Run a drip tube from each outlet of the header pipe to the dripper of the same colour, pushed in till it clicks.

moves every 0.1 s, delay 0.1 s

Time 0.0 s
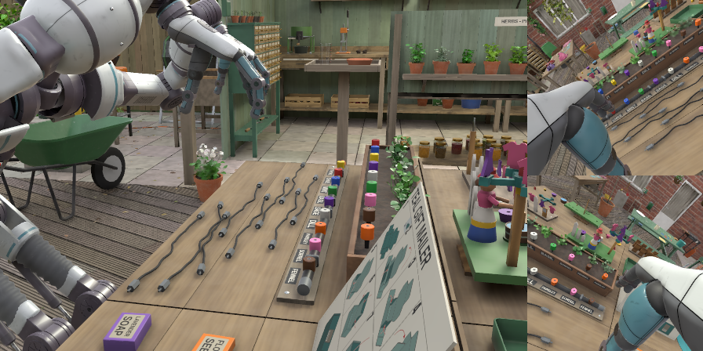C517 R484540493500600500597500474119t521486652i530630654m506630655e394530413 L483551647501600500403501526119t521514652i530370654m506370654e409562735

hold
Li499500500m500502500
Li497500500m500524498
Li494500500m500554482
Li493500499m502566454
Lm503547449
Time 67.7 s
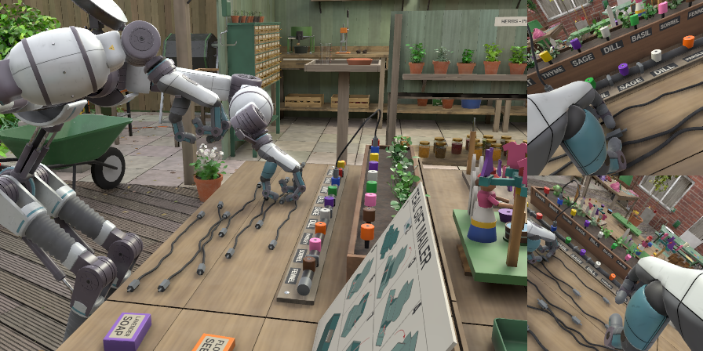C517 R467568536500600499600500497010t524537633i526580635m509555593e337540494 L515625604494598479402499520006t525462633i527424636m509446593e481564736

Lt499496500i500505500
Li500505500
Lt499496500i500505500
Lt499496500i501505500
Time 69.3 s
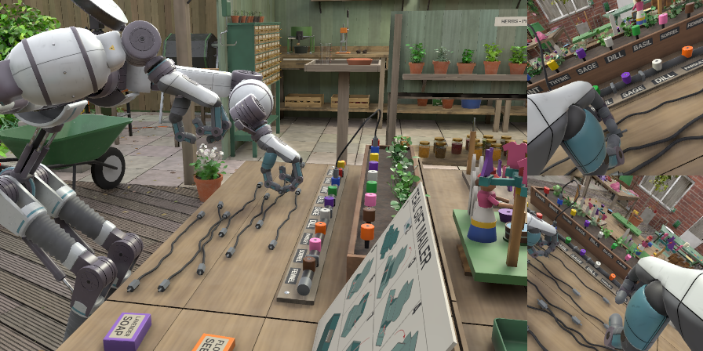C517 R467568536500600499600500497010t524537633i526580635m509555593e337540494 L515618604495598478402500520000t525457634i528430637m509446581e482560737

L500498500
hold
hold
hold
L498492501
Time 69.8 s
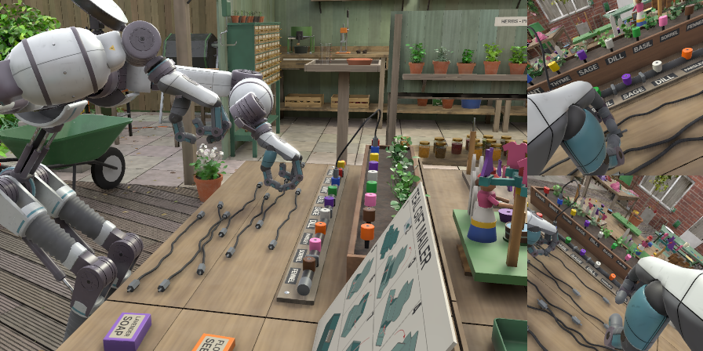C517 R467568536500600499600500497010t524537633i526580635m509555593e337540494 L515617604495598478402500520000t524457634i527430637m509445578e482559737

L495482503e501488503
L490466506e501479507
L485453509501500500500e501473508
L483444511503501499500t502484492i503516490m500499500e501467507
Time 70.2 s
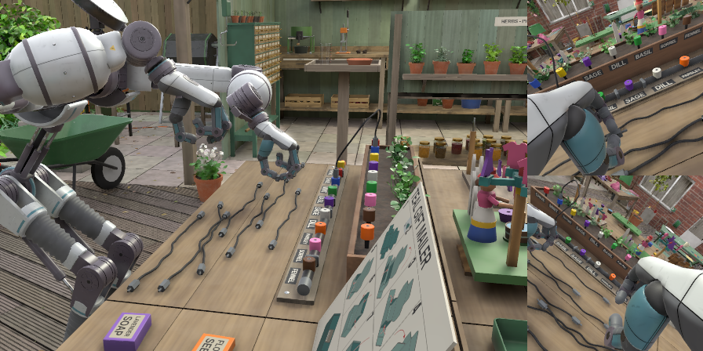C517 R468568536500600499600500497010t524537633i526580635m509555593e337540494 L512607606496597478402500520000t524457634i527430637m509445578e482555739

L482441513505501499500t503481490i504519488e501462504
L482441514509502498500t503478488i505522486e500456499
L481442515513503497500t504475485i506524483e499453493
L480443517516504496500t504473483i506526480e497448491
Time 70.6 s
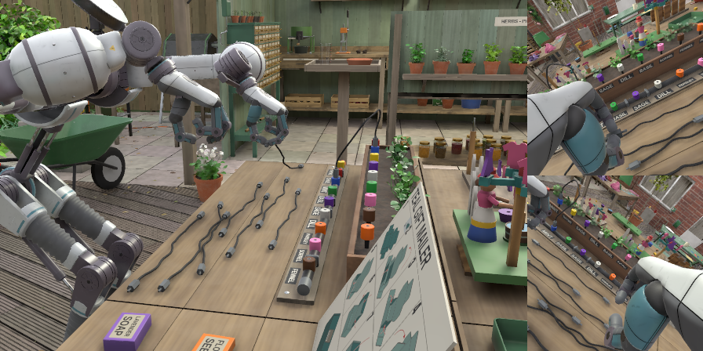C517 R468568536500600499600500497010t524537633i526580635m509555593e337540494 L503579612499599490403501523000t524457634i527430637m509444578e482534740

L480446520518504496500t505470481i507528478
L480447524519504495500
L479451527519505495500e490452493
L479455531520505495500e488453498
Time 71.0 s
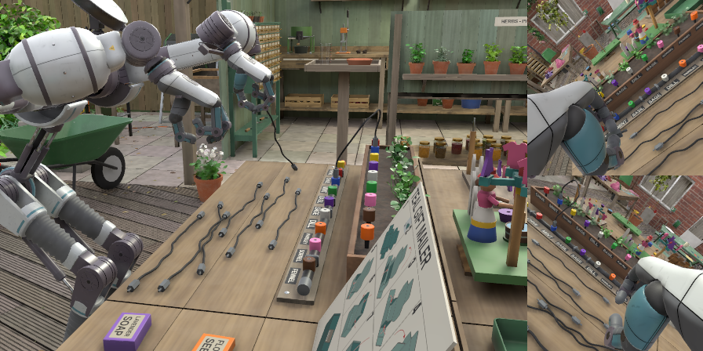C517 R467568536500600499600500497010t524537633i526580635m509555593e337540494 L495560622505599511404501528000t524456634i527430637m509444578e480519738

L479458536520504494500e487458502
L479463541519504494500e486463510
L479469546517504494500e485469518
L480476551516503494500e484474525
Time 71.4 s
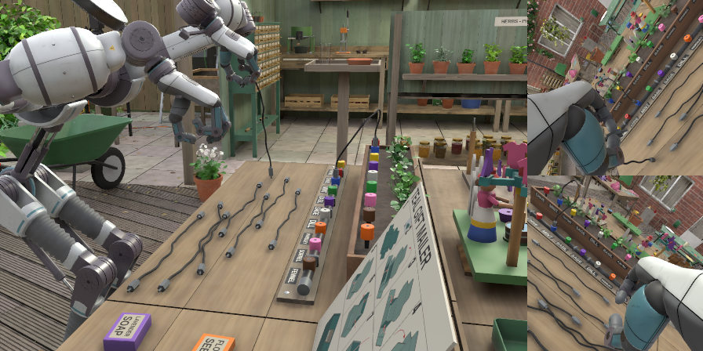C517 R467568536500600500600500497010t524537633i526580635m509555593e337540494 L486543638514592536406501535000t524456634i527430637m509444578e475502740

L482483553515503495500e483478531
L486490546511502497500e479475531
L490496534507501498500e481478527
L497509519e492494515
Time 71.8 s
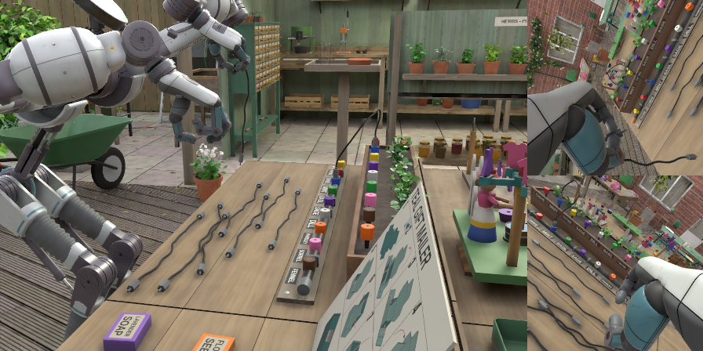C517 R467568536500600500600500497010t524537633i526580635m509555593e337540494 L479536659522583551408501539000t524456634i527430637m509444578e467491752

L506522507502500500500t504472482i506527479e503509506
L517537501t504475485i506525482e509519501
L524547499502500500500t503478488i505522485m500499498e512524499
L530548497504500499500t502482490i504519488e514525491
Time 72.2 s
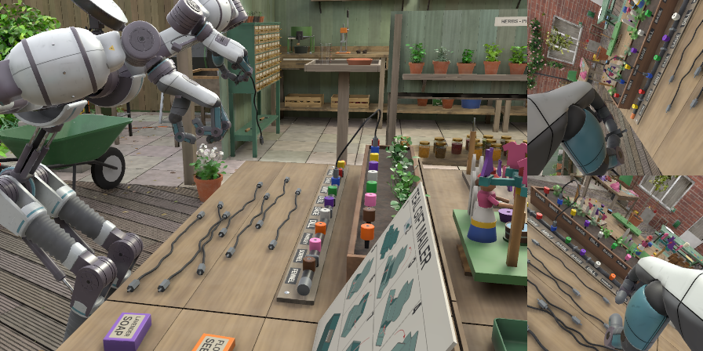C517 R467568536500600499600500497010t524537633i526580635m509555593e337540494 L484550662523581554408500539000t524457634i527430637m509444578e468496756

L535544494508500496500i504519487m500500499e515520484
L538540491510503494500t503478488i505522485e512514477
L540537488512506493500t504476486i506524483m500501501e511511477
L541532488513510493500t504473483i506526480e509510479
